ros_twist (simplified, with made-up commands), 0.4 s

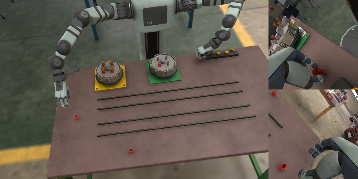R 624 -519 157, 0 0 -100, 100 -6 0, 40, tips 13 13 105, 20 65 105, 5 65 105, -9 34 56. L 316 259 25, -1 0 -100, 5 100 0, 8, tips 13 -25 105, 13 -56 105, 6 -36 62, -8 -34 56. Base. Camera 1333 -176 1052, -63 -1 -78, 10 99 -9

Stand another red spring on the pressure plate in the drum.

right_twist: {linear: {x: 0.000, y: 0.000, z: 0.000}, angular: {x: 0.00, y: 0.00, z: 0.00}}
right_gripper: {position: 0.040}
right_thumb: {thumb_x: 0.000, thumb_y: 0.000, thumb_z: 0.000}
right_index: {index_x: 0.000, index_y: 0.000, index_z: 0.000}
right_middle: {middle_x: 0.000, middle_y: 0.000, middle_z: 0.000}
right_ring: {ring_x: 0.000, ring_y: 0.000, ring_z: 0.000}
left_twist: {linear: {x: 0.000, y: 0.000, z: 0.000}, angular: {x: 0.00, y: 0.00, z: 0.00}}
left_gripper: {position: 0.000}
left_thumb: {thumb_x: 0.001, thumb_y: -0.013, thumb_z: -0.004}
left_index: {index_x: 0.000, index_y: 0.010, index_z: -0.002}
left_middle: {middle_x: 0.000, middle_y: 0.000, middle_z: -0.003}
left_ring: {ring_x: 0.000, ring_y: 0.000, ring_z: -0.003}
cmd_vel: {linear: {x: 0.000, y: 0.000}, angular: {z: 0.000}}
